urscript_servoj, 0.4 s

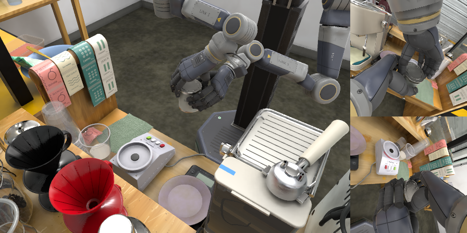R joints 4 86 -86 75 53 -116 98, 517 -61 203, -18 -18 -97, 77 -64 -2, 66, tips 14 9 125, 21 90 125, 4 89 125, -12 82 121, -27 85 109. L joints 23 23 -74 107 -27 -58 119, 516 -60 197, 52 -73 -45, -83 -55 -7, 70, tips 15 -5 125, 21 -90 125, 4 -90 125, -12 -89 122, -28 -94 108. Torso joints 541. Camera 1044 254 706, -57 -41 -71, -58 81 0
servoj([0.0726, 1.4938, -1.5087, 1.3171, 0.9274, -2.0163, 1.7043]) # right
rq_move(81) # right
set_thumb([0.014, 0.009, 0.125]) # right
set_index([0.021, 0.090, 0.125]) # right
set_middle([0.004, 0.089, 0.125]) # right
set_ring([-0.012, 0.082, 0.121]) # right
set_little([-0.027, 0.085, 0.109]) # right
servoj([0.3995, 0.3934, -1.2906, 1.8614, -0.4706, -1.0179, 2.0778]) # left
rq_move(68) # left
set_thumb([0.015, -0.005, 0.125]) # left
set_index([0.021, -0.090, 0.125]) # left
set_middle([0.004, -0.090, 0.125]) # left
set_ring([-0.012, -0.089, 0.122]) # left
set_little([-0.028, -0.094, 0.108]) # left
set_torso([0.541])

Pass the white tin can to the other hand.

servoj([0.0781, 1.4944, -1.5056, 1.3254, 0.9251, -2.0153, 1.7078]) # right
rq_move(120) # right
set_thumb([0.016, 0.046, 0.117]) # right
set_index([0.020, 0.068, 0.124]) # right
set_middle([0.005, 0.075, 0.124]) # right
set_ring([-0.012, 0.080, 0.121]) # right
set_little([-0.027, 0.086, 0.109]) # right
servoj([0.4005, 0.3922, -1.2921, 1.8624, -0.4710, -1.0174, 2.0770]) # left
rq_move(116) # left
set_thumb([0.016, -0.040, 0.119]) # left
set_index([0.021, -0.072, 0.124]) # left
set_middle([0.004, -0.081, 0.125]) # left
set_ring([-0.013, -0.083, 0.122]) # left
set_little([-0.027, -0.086, 0.109]) # left
